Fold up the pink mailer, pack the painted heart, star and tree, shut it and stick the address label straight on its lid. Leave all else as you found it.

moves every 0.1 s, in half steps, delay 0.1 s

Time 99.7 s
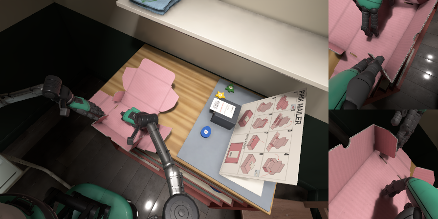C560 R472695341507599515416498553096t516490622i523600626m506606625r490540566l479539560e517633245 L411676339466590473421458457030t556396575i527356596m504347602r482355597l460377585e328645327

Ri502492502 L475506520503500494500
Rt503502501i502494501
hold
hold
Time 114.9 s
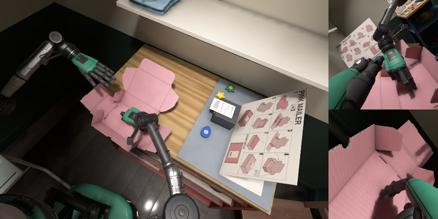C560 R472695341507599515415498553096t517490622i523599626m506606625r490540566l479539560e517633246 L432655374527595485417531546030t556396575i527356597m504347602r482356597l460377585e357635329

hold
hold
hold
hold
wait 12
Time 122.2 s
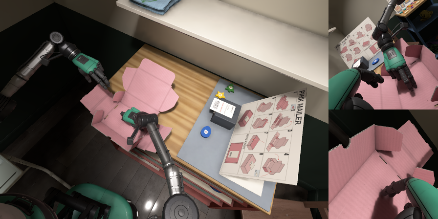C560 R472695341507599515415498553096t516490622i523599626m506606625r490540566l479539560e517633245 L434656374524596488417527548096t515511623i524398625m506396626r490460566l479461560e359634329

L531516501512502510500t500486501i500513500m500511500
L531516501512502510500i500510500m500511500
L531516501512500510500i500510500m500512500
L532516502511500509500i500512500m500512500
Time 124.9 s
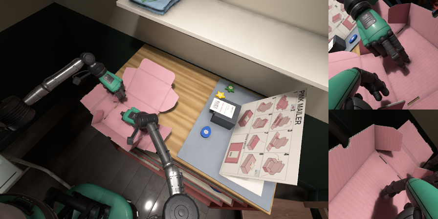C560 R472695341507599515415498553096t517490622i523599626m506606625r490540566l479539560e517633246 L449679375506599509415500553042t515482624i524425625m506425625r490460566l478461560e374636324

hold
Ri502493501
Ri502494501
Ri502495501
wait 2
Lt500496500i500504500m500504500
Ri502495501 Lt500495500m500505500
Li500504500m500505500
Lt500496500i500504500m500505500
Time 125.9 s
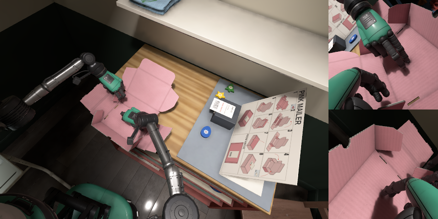C560 R472695341507599515415498553096t517490622i523599626m506606625r490540566l479539560e517633246 L449679375506599509415500553035t515478624i524429625m506429625r490460566l478461560e374636324

Ri502496501 Lt500497500i500504500m500505500
Lt500497500i500504500m500505500
Lt500496500i500504500m500505500
Li500504500m500505500
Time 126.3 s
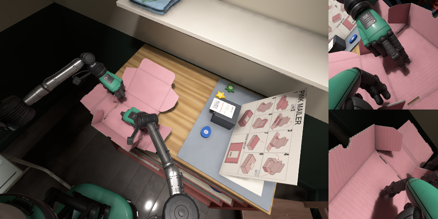C560 R472695341507599515415498553096t517490623i523599626m506606625r490540566l479539560e517633246 L449679375506599509415500553026t515475624i524433625m506434625r490460566l478461560e374636324

Lt500496500i500504500m500505500
Lt500496500i500504500m500505500
Ri502497500 Lt500496500i500504500m500505500
Lt500496500i500504500m500505500
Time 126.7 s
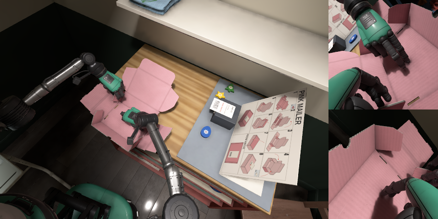C560 R472695341507599515415498553096t517490623i523599626m506606625r490540566l479539560e517633246 L449679375506599509415500553016t516470624i524438625m506441625r490460566l478461560e374636324

Lt499496500i500504500m500505500
Ri502494502 Lt499496500i500504500m500505500
Ri501493502 Lt500496500i500504500m500505500
Lt500496500i500505500
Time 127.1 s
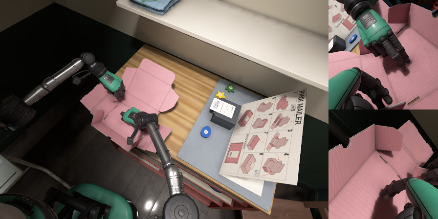C560 R472695341507599515415498553096t517490623i523599626m506606625r490540566l479539560e517633246 L449679375506599509415500553006t515465624i524443625m506447626r490460566l478461560e374636324

Ri502495501 Lt500501500i500505500m500501499
Lt500499500m500502499
Lt501491497i499502498m500505497r500500499l501500499
Lt502482494i498505497m500509496r500500497l501500497
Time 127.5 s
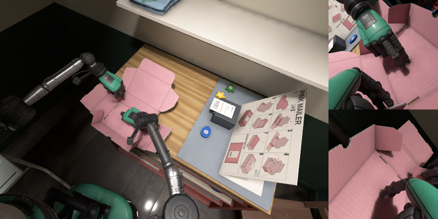C560 R472695341507599515415498553096t517490623i523599626m506606625r490540566l479539560e517633246 L449679375506599509415500553003t515465625i524448625m506447626r490460566l478461559e374636324

Lt503476491i497507496m499512494
Ri502496501 Lt502479491i498507497r500500497
Lt502480492m498513493r500500497l501499497
hold
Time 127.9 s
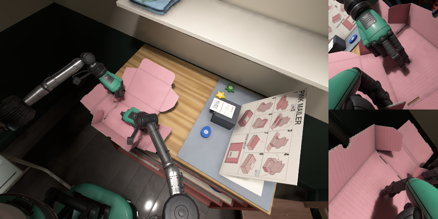C560 R472695341507599515415498553096t516490623i523599626m506606625r490540566l479539560e517633246 L449679375506599509415500553000t515461624i523449624m506447626r490460563l479461557e374636324

Lm499514493r500500497
Lr500500497l500500498
hold
hold
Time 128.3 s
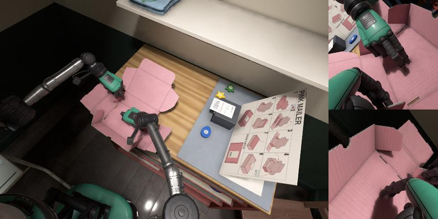C560 R472695340507599515415498553096t517490623i523599626m506606625r490540566l479539560e517633246 L449679374506599509415500553000t514462624i523449624m505448626r490460559l479460553e374636324

Lr500499498l500499498
Ri502496501
hold
Lr499499499l500499499
Ri502497500
hold
Lr500498499
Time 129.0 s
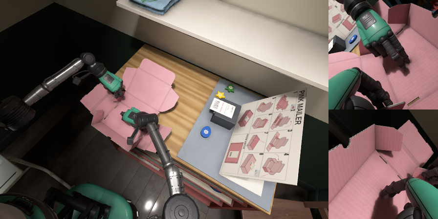C560 R472695341507599515415498553096t517490623i523599626m506606625r490540566l479539560e517633246 L449679375506599509415500553000t514462624i523449624m505448626r490459556l478458551e374636324

Ri502494502
Ri502493502
hold
Ri502495501
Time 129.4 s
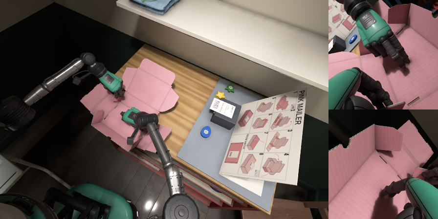C560 R472695341507599515415498553096t517490623i523599626m506606625r490540566l479539560e517633246 L449679375506599509415500553000t514462624i523449624m505448626r490457556l478458551e374636324

Rt500512503i501494501m500496500 L501502501e494494503
Rt499517502i501492500m500491500 L499504493
Rt499519502i501490499m500487500 L493508481503500500500
Rm500487500 L491512476504500499500
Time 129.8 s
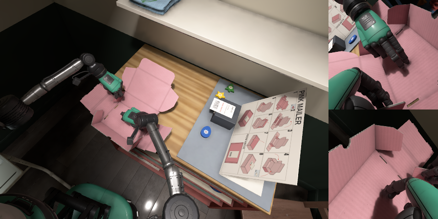C560 R472695340508599514416499554091t515493623i523599625m506598625r490540566l479539560e517632246 L449679372506599510416500554000t514462624i523449624m505448626r490457556l478458551e369638326

Ri501486500m500488500 L491514476506498497500
Rt501516501i501484501m500488500 L492518477510494493500
R501518499t501515501i501483501m500488500 L494520476513492490500
R503494497t501515501i500484501m500490500 L494524476516490491500
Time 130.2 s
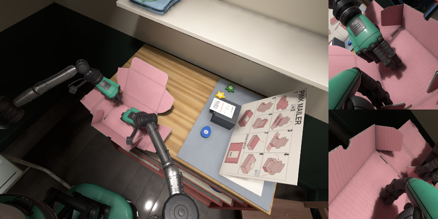C560 R472694340508599514415499553071t513501624i523592624m506582625r490540566l479539560e517632246 L447681367511598519414500551000t514462624i523449624m505449625r490457556l478458551e355645328

R502464493t502514501i500485501m500495500 L495526477516488491500
R499432484t501500500i500499500m500499500 L494528479516486491500
R498416469t501514498i500495499m500492498r500500498l500500498 L494528479514486492500
R507426455497502500500t500500499i500497500m500499500r500499500l500500499e513470458 L496520487
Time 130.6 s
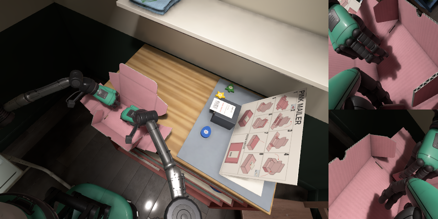C560 R472683337508599514415499553050t515513624i524581625m506576625r490540566l479539560e519629242 L446685363515594532409500542000t514462624i523449624m505449625r490457556l478458551e343650327

R520438443496504501500t500504500r500500501 L500510497501498499500
R533456433494506503500t500508499i500495500m500498500r500501500
R539470428494508503500t500501500i500499500m500501500r500501500
R537486432493508501500t500499500
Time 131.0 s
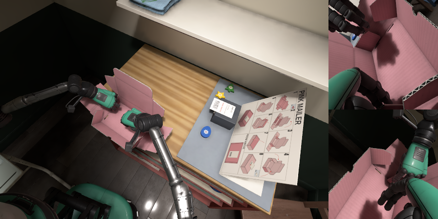C560 R478672323507599511418500557037t515522624i523574625m506573625r490541566l479539559e522626227 L446686362515593533409500541000t514462624i523449624m505449625r490457556l478458551e342651327

R531502446494506500500m500503501 Li498508497m500511495
R518522469
R507536490i500501500
R501526499499500501500
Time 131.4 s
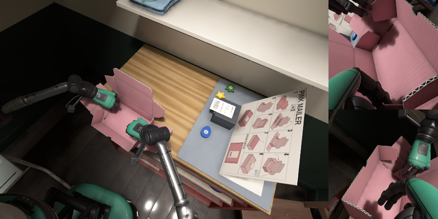C560 R482676315508599508419501559044t515517624i523576625m506576626r490541566l479539559e522628219 L446686362515593533409500541000t514462624i523449624m505449625r490457556l478458551e342651327

hold
hold
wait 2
R500500503
hold
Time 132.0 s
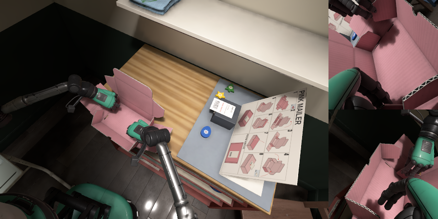C560 R482677315507599508419501559044t515517624i523576625m506576626r490541566l479539559e522628219 L446686362515593533409500541000t514462624i523449624m505449625r490457556l478458551e342651327

hold
R499504501
R498520504
R497536506500498500500
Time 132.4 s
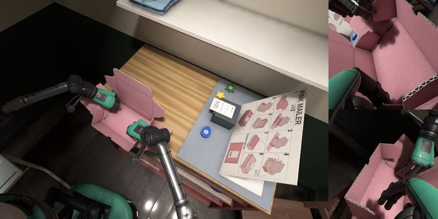C560 R482678315507599508419501559044t515517624i523576625m506576626r490541566l479539559e522628219 L446686362515593533409500541000t514462624i523449624m505449625r490457556l478458551e342651327

R498530504
hold
hold
hold
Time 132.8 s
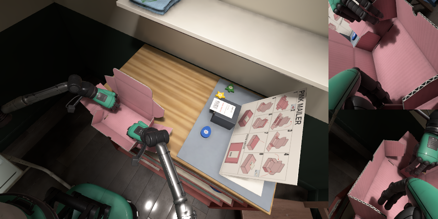C560 R481682316507599508419501558044t515517624i523576625m506576626r490541566l479539559e522629220 L446686362515593533409500541000t514462624i523449624m505449625r490457556l478458551e342651327

Rt500505500i500496500m500495499
Rm500495499
Ri500496500m500495500
Rt500504500i500496500m500496500
Ri500496500m500496500
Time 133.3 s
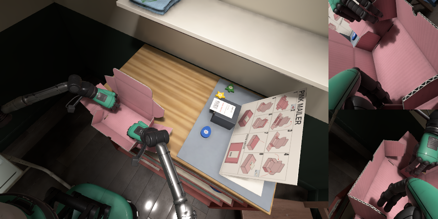C560 R481682316507599508419501558034t515522624i523571625m506570625r490541566l479539559e522629220 L446686362515593533409500541000t514462624i523449624m505449625r490457556l478458551e342651327

Rt500503500i500496500m500495500
Rt500503500i500496500m500496500
Rt500503500i500496500m500496500
Rt500503500i500496500m500496500
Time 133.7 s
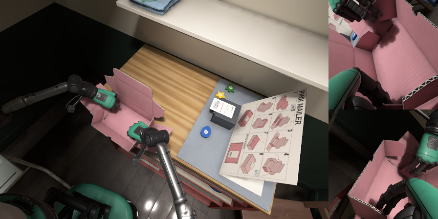C560 R481682316507599508419501558025t515526624i523566625m506565625r490541566l479539559e522629220 L446686362515593533409500541000t514462624i523449624m505449625r490457556l478458551e342651327

Rt500504500i500496500m500496500
Rt500504500i500496500m500496500
Rt500504500i500496500m500496500
Rt500504500i500496500m500496500
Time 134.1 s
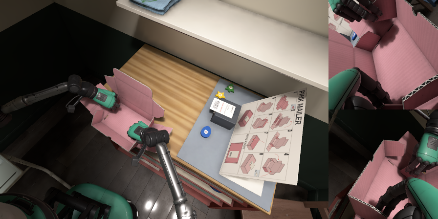C560 R481682316507599508419501558016t515530624i523561625m506560625r490541566l479539559e522629220 L446686362515593533409500541000t514462624i523449624m505449625r490457556l478458551e342651327

Rt500504500i500496500m500496500
Rt500504500i500496500m500495500
Rt500504500i500495500m500495500 Lt501480492i498509496m500510495
Rt500504500i500495500m500495500
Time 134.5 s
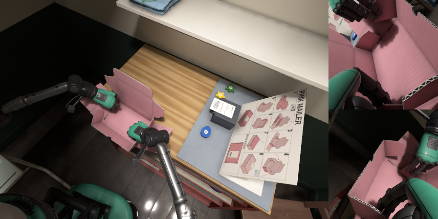C560 R481682316507599508419501558006t515535624i524557625m506555625r490541566l479539559e522629220 L446686362515593533409500541000t514462624i523449624m506449625r490457556l478458551e342651327

Rt500504500i500495500m500496500
Rt499504500i500495500
Rt500504499i500498499m500499499
Rt501512495i498495497m500495497r500500498l500500498
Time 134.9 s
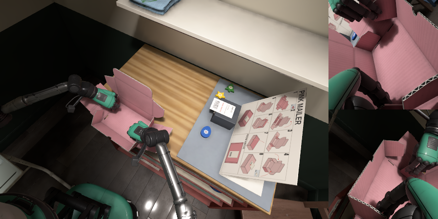C560 R481682316507599508419501558001t515537625i524553626m506552625r490541566l479539559e522629220 L446686362515593533409500541000t514462624i523449624m507449625r490457556l478458551e342651327

Rt502520491i497491495m499491494r500500497l501500497
Rt502521491i497490496
Ri498490496m499490495r500500497l501501497
Rr500500497
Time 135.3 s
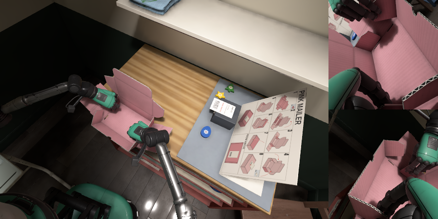C560 R481682316507599508419501558000t515539623i523552625m506551624r490540563l479539556e522629220 L446686362515593533409500541000t514462624i523449624m507449625r490457556l478458551e342651327

Rl500500498
Rm499491495r500500497l500500498
R504502504497500500500
R508506512494502503500
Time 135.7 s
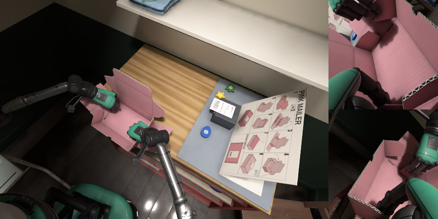C560 R482682316507599508419501558000t515539624i523552625m506551624r490540559l479540553e522629221 L446686362515593533409500541000t514462624i523449624m507449625r490457556l478458551e342651327

R509508516493502507500r500501498l500501498
R509510519491502508500
R511514520488504508500e498496530
R511516520486504511500r499501499l500501499
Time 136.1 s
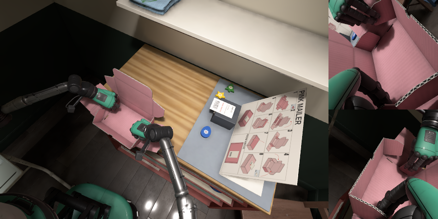C560 R483684319501600501420501560000t515539624i523552625m506551625r490541557l478541551e522629226 L446686362515593533409500541000t514462624i523449624m507449625r490457556l478458551e342651327

R511518517484502512500 Lt502480492m498510494
R511520517484502512500
R509520516484502512500r500501499
R508522514484504512500
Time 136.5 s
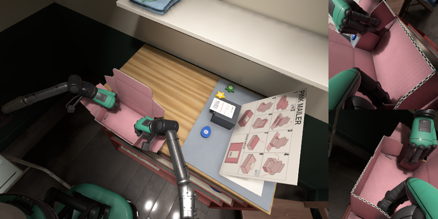C560 R485687322492599489421500561000t515539623i523552625m506551625r490542557l478542551e521630234 L446686362515593533409500541000t514462624i523449624m505449625r490457556l478458551e342651327

R507518510488502511500
hold
R501506501
hold
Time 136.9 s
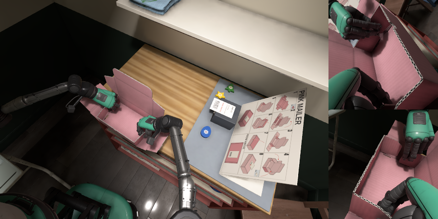C560 R486689324487598484422500562000t515539623i523552625m506551625r490542556l478542551e520631237 L446686362515593533409500541000t514462624i523449624m505449625r490457556l478458551e342651327

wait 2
Rt503520492m499489494l501499503 Lt503481492m500509495
hold
Rl501499503
Rl501500504
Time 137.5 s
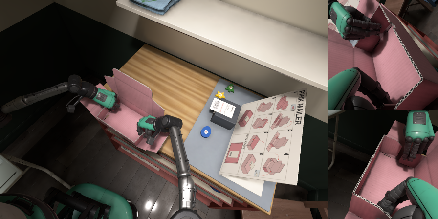C560 R486689324487598484422500562000t516539624i523552625m508551625r490543556l479540553e520631237 L446686362515593533409500541000t514462624i523449624m506449625r490457556l478458551e342651327

hold
Rl501500504
Rl501500503
hold
